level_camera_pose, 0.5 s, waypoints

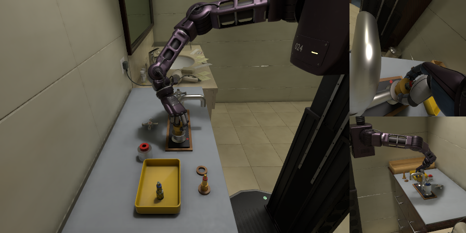R 1 408 574, 0 100 0, 65 0 -76, 33, tips 14 17 104, 20 63 105, 5 63 105, -9 34 54, -18 33 48. Base. Camera 1321, -2 54 84, 100 3 0
R500602394500600500565500424033t500500500i500500500m500500500r500500500l500500500 B500500500

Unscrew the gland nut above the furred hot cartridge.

R500602393500600500597500525018t500519495i499489498m500489497r500500497l500500497
